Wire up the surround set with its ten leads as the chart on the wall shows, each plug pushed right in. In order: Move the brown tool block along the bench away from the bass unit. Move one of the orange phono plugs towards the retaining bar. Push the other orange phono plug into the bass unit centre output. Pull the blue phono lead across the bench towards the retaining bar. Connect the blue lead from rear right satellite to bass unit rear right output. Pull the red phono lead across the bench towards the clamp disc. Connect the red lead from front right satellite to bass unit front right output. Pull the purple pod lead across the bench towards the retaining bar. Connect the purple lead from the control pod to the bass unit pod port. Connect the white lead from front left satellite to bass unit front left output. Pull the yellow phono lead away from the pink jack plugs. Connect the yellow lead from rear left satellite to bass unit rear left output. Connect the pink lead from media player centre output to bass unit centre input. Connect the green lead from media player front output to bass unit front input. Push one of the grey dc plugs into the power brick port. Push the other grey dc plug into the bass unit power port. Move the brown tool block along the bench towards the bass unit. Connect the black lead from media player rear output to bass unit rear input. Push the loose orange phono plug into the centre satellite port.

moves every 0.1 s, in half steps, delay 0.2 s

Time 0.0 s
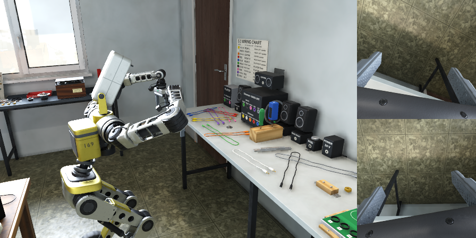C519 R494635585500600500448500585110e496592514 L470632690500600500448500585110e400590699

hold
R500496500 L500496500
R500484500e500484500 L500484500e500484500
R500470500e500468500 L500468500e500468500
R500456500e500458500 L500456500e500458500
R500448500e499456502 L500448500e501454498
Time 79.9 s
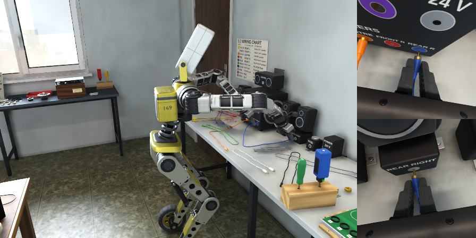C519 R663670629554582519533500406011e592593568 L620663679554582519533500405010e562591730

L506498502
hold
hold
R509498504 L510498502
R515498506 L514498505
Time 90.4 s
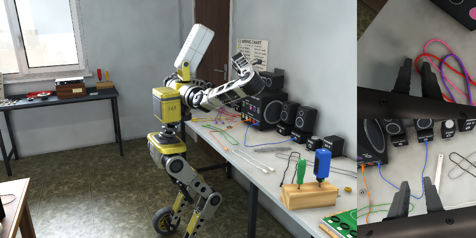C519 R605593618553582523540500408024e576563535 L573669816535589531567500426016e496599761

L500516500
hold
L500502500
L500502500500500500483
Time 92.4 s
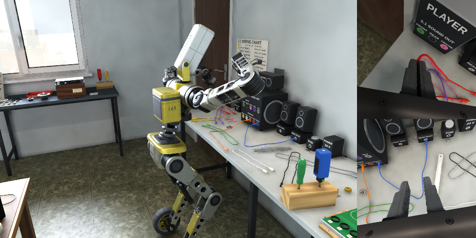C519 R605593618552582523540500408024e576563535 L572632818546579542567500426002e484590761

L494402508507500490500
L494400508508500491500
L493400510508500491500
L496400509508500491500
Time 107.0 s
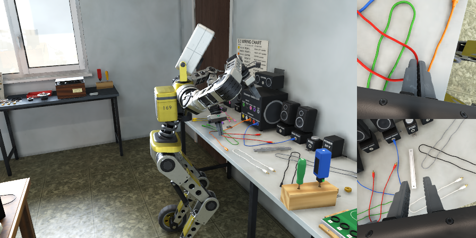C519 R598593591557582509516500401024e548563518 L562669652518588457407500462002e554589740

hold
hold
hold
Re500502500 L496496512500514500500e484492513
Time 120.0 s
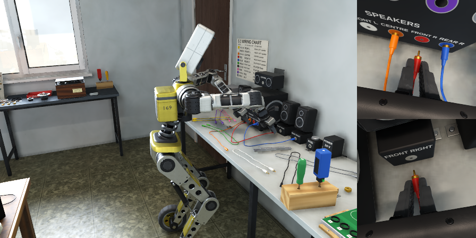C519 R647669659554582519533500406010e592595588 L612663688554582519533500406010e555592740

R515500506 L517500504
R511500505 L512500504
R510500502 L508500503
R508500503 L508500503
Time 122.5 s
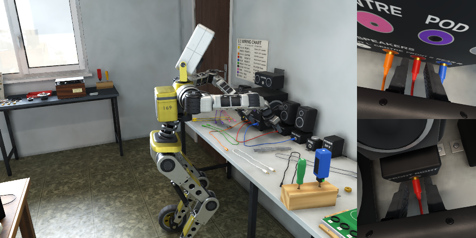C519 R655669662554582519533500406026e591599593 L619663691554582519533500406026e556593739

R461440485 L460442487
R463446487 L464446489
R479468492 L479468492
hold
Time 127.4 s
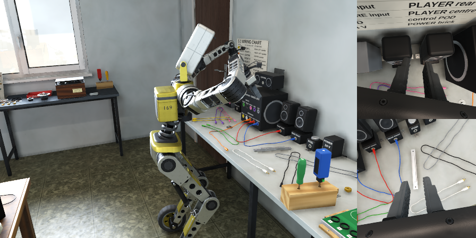C519 R601593594556582511518501402023e554565519 L618592782547588502504500400023e535573750

L498500503 B500500562
B500500558
R500500500 B500500549
L501500498 B500500534
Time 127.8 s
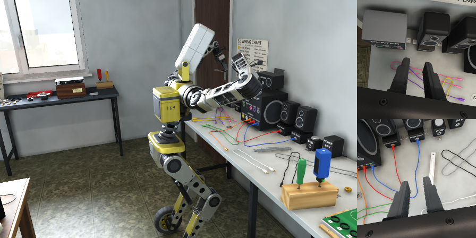C519 R605593614553582521536500407023e572565531 L588592802546588510522500402023e514573755

L502500497 B500500516
R499500497 L505500496
hold
hold
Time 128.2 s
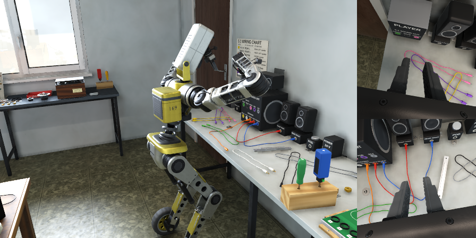C519 R606593624551582525544500410023e582565540 L573592809545588514530500405023e501573756

hold
L500546500
L500590500500500500497
L499610502
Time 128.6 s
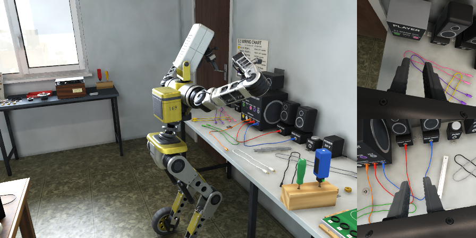C519 R606593623551582525543500410023e582565539 L574593809545588514530500405023e501573756

L501606498
L501604498
L500606500
L500608500
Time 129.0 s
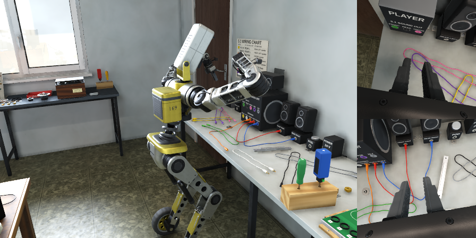C519 R606593623551582525543500410023e582565539 L574616809545588514530500405020e493584760

L501606498500500500496
L501604498
L500602500
L500590500
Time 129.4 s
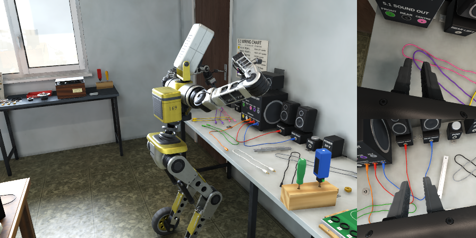C519 R606593623551582525543500410023e582565539 L574640809545588514530500405016e490592761

L500572500
L500542500
hold
hold
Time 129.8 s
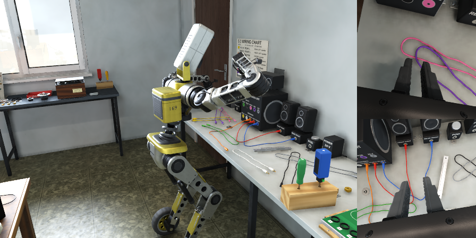C519 R606593623551582525543500410023e582565539 L574658809545588514530500405016e490599761

hold
L517518504500504500500e528502498
L530540509
L535548510500504500500
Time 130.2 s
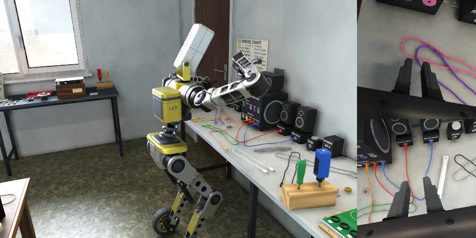C519 R606593623551582525544500410023e582565539 L574659809545588514530500405016e491600761

L529546508500504500500
L518540505
L508536503
L502526501
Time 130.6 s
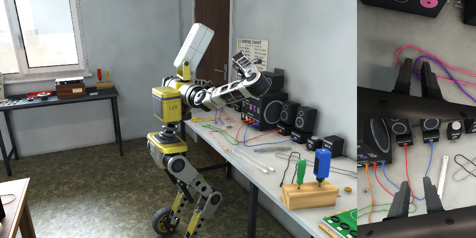C519 R606593623551582525543500410023e582565539 L581669811545588512526500404016e502604758

L500516500
hold
L500502500
L500502500500500500484
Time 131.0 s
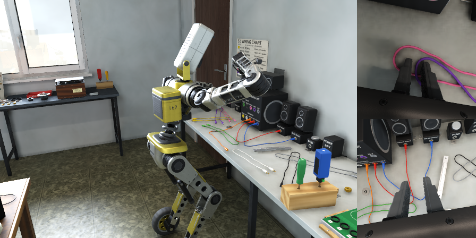C519 R606593623551582525543500410023e582565539 L582674811545588512527500404016e505607757

hold
hold
hold
L500498500
L499480502
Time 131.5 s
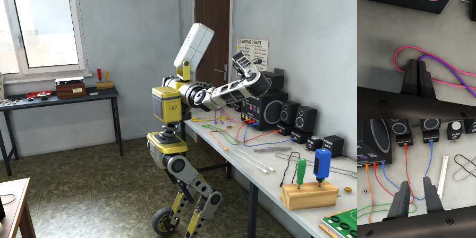C519 R606593623551582525543500410023e582565539 L582674811546588513527500404002e505607757

L496456502502500497500
L494444501502500494500
L493442503502500494500
L493428503502500494500
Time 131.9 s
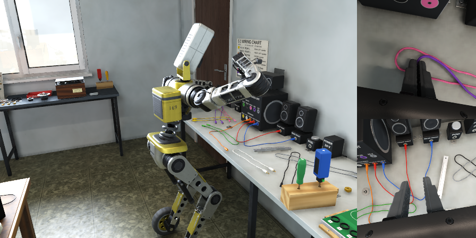C519 R606593623551582525543500410023e582565539 L581668811547587513527500404002e503605758

L493410503501500491500
L491402503501500491500
L491400503501500491500
L491398503502500490500
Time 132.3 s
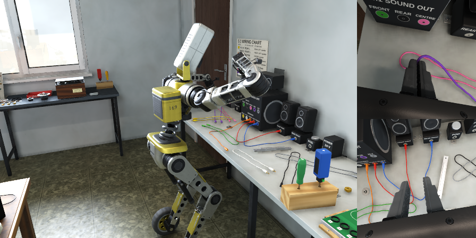C519 R606593623551582525543500410023e582565539 L580651812552584514527500404002e495599760

L488398504502500490500
L487398505504500491500
L487400505504500491500
L487400505502500490500
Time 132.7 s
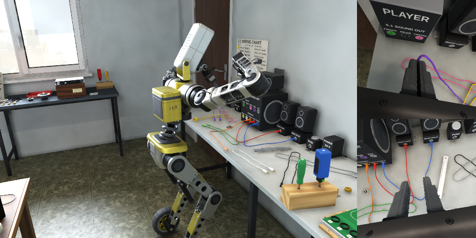C519 R606593623551582525543500410023e582565539 L577628812558580516527500404002e488592761

L484400506501500491500
L482400505501500491500
L482400505502500490500e498466496
L482400505504500491500
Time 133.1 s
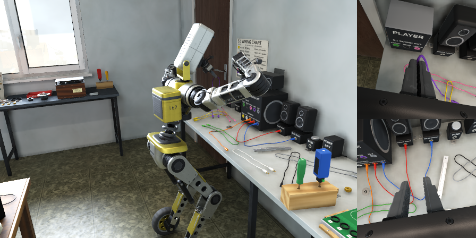C519 R606593623551582525543500410023e582565539 L574606814563576517527500404002e485587761

L481398506504500491500
L483398507502500490500
L483400507502500490500
L481402506504500491500
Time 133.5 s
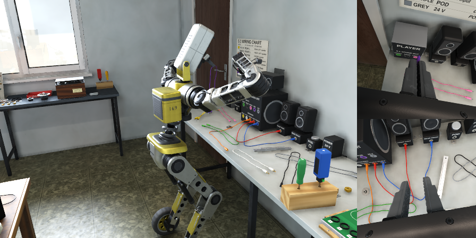C519 R606593623551582525543500410023e582565539 L569584815569570519527500404002e486580760

L482408505503500492500
L489442502502500494500
hold
hold
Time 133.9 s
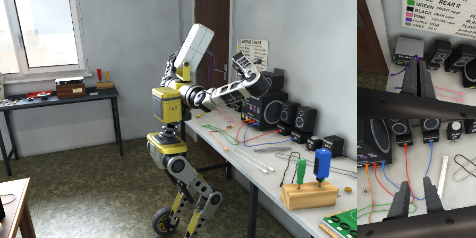C519 R606593623551582525543500410023e582565539 L566563816574565520526500403002e491570757

hold
hold
hold
hold
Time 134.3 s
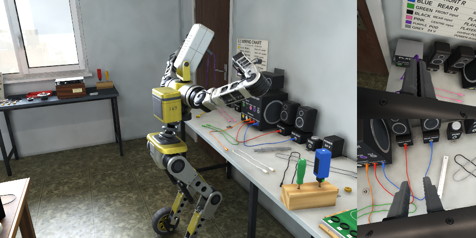C519 R606593623551582525543500410023e582565539 L565563816574564520526500404002e492569756

hold
hold
hold
hold
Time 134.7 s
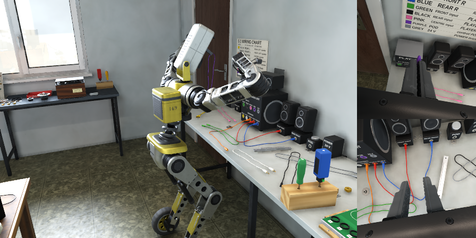C519 R606593623551582525543500410023e582565539 L565563816574564520526500404002e492569756

hold
hold
hold
hold
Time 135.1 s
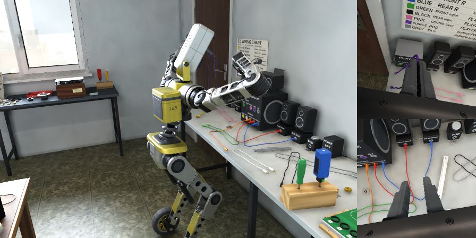C519 R606593623551582525543500410023e582565539 L565563816574564520526500404002e492569756

hold
hold
hold
hold
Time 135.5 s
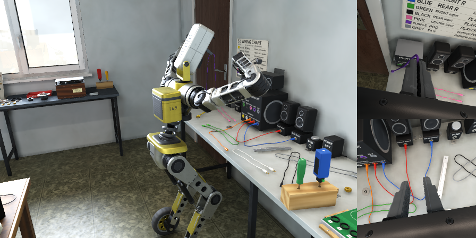C519 R606593623551582525543500410023e582565539 L565563816574564520526500404002e492569756

hold
hold
hold
hold
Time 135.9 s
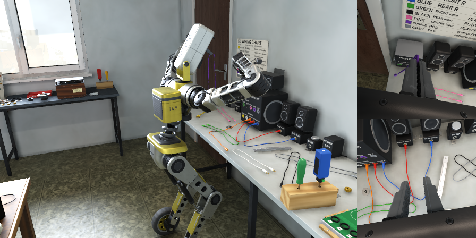C519 R606593623551582525543500410023e582565539 L565563816574564520526500404002e492569756

hold
hold
hold
hold
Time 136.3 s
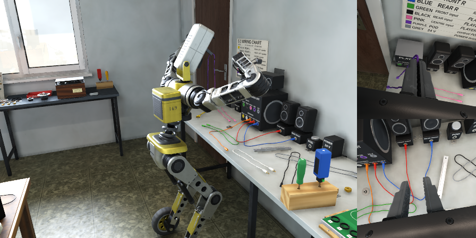C519 R606593623551582525543500410023e582565539 L565563816574564520526500404002e492569756

hold
hold
hold
hold
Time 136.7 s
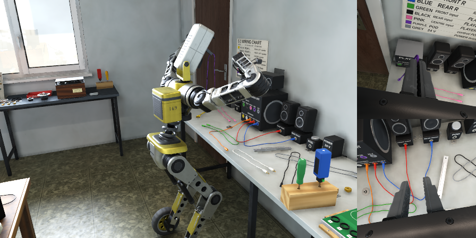C519 R606593623551582525543500410023e582565539 L565563816574564520526500404002e492569756

hold
hold
hold
hold
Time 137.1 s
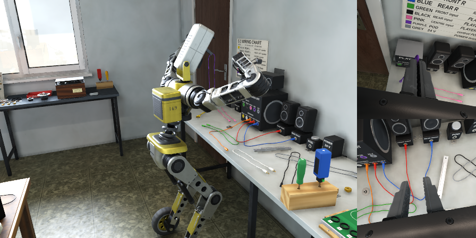C519 R606593623551582525543500410023e582565539 L565563816574564520526500404002e492569756

hold
hold
hold
hold
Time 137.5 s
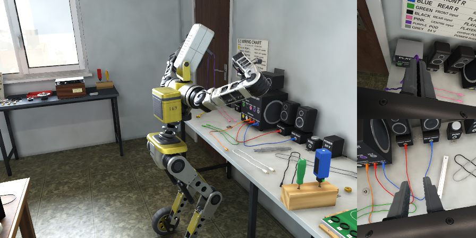C519 R606593623551582525543500410023e582565539 L565563816574564520526500404002e492569756

hold
hold
hold
hold
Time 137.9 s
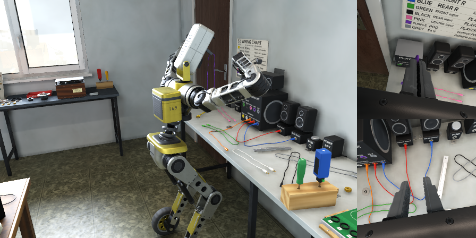C519 R606593623551582525543500410023e582565539 L565563816574564520526500404002e492569756

hold
hold
hold
hold
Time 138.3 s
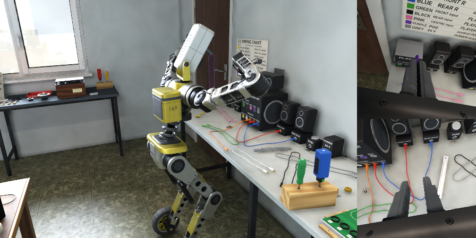C519 R606593623551582525543500410023e582565539 L565563816574564520526500404002e492569756

hold
hold
hold
hold
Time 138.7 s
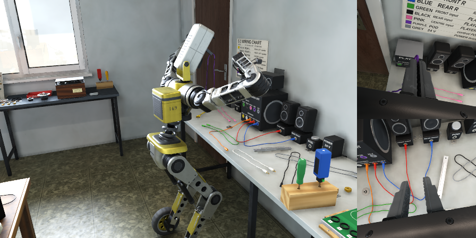C519 R606593623551582525543500410023e582565539 L565563816574564520526500404002e492569756

hold
hold
hold
hold
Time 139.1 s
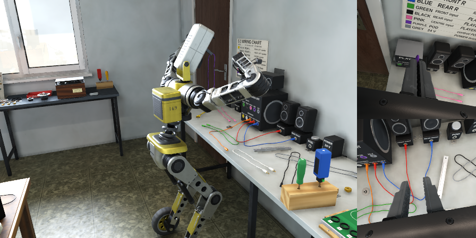C519 R606593623551582525543500410023e582565539 L565563816574564520526500404002e492569756

hold
hold
hold
hold
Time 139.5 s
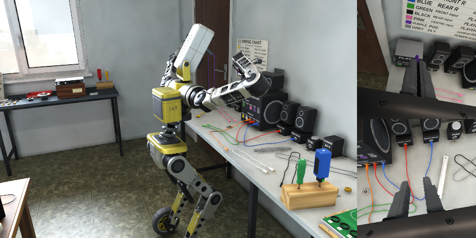C519 R606593623551582525543500410023e582565539 L565563816574564520526500404002e492569756

hold
hold
hold
hold
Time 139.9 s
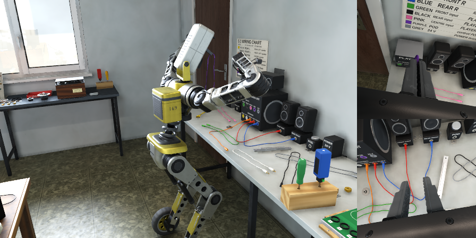C519 R606593623551582525543500410023e582565539 L565563816574564520526500404002e492569756

hold
hold
hold
hold
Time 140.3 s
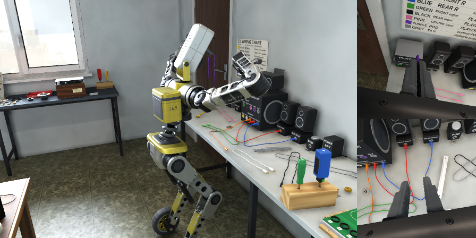C519 R606593623551582525543500410023e582565539 L565563816574564520526500404002e492569756

hold
hold
hold
hold
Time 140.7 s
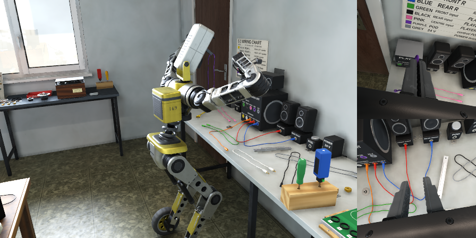C519 R606593623551582525543500410023e582565539 L565563816574564520526500404002e492569756

hold
hold
hold
hold
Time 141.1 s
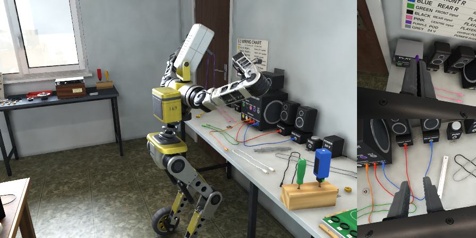C519 R606593623551582525543500410023e582565539 L565563816574564520526500404002e492569756

hold
hold
hold
hold
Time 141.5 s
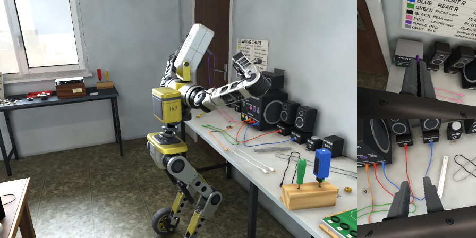C519 R606593623551582525543500410023e582565539 L565563816574564520526500404002e492569756

hold
hold
hold
hold
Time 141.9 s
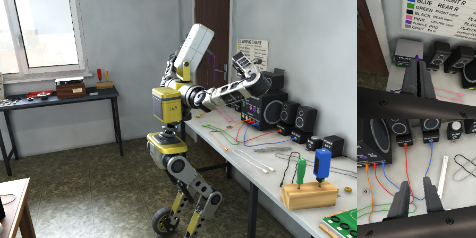C519 R606593623551582525543500410023e582565539 L565563816574564520526500404002e492569756

hold
hold
hold
hold
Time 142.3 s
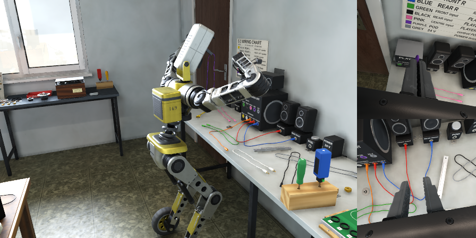C519 R606593623551582525543500410023e582565539 L565563816574564520526500404002e492569756

hold
hold
hold
hold
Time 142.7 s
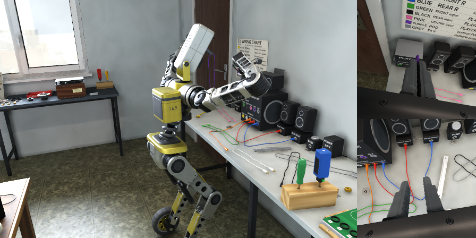C519 R606593623551582525543500410023e582565539 L565563816574564520526500404002e492569756

hold
hold
hold
hold
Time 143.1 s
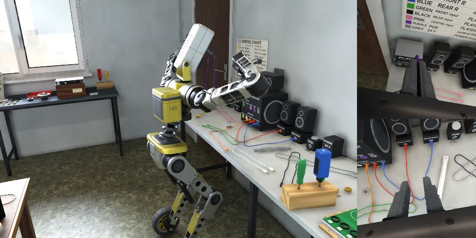C519 R606593623551582525543500410023e582565539 L565563816574564520526500404002e492569756

hold
hold
hold
hold
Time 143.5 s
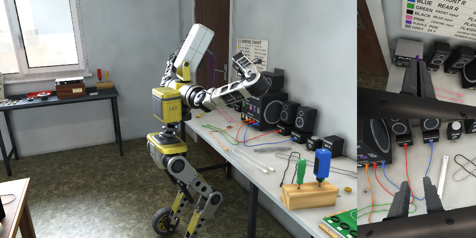C519 R606593623551582525543500410023e582565539 L565563816574564520526500404002e492569756

hold
hold
hold
hold
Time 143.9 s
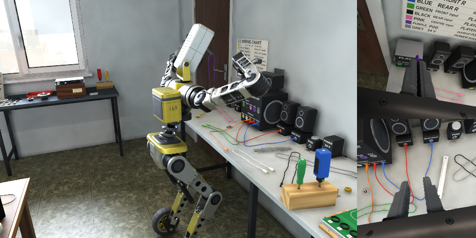C519 R606593623551582525543500410023e582565539 L565563816574564520526500404002e492569756

hold
hold
hold
hold
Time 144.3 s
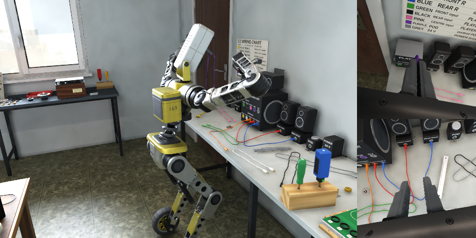C519 R606593623551582525543500410023e582565539 L565563816574564520526500404002e492569756

hold
hold
hold
hold
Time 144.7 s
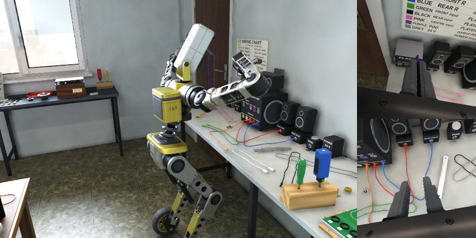C519 R606593623551582525543500410023e582565539 L565563816574564520526500404002e492569756

hold
hold
hold
hold
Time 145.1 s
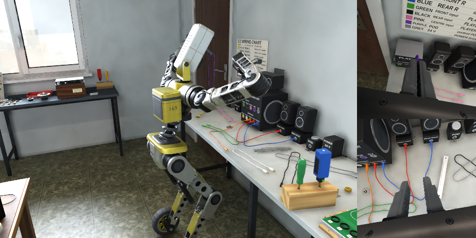C519 R606593623551582525543500410023e582565539 L565563816574564520526500404002e492569756

hold
hold
hold
hold
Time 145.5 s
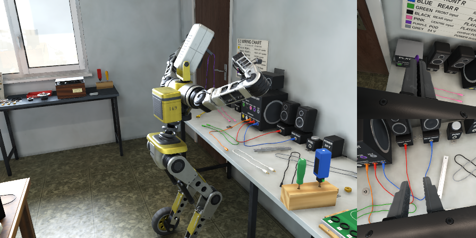C519 R606593623551582525543500410023e582565539 L565563816574564520526500404002e492569756

hold
hold
hold
hold
